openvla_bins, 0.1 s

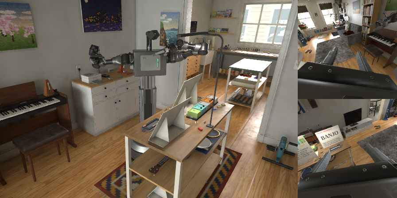R -474 -353 1905, 48 63 -61, -85 15 -50, 110. L 58 -420 1866, -85 37 -38, -41 -1 91, 58. Base. Camera 893, 1 -93 -38

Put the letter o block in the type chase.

128 128 128 128 128 128 255 139 134 120 131 116 120 121 128 128 128
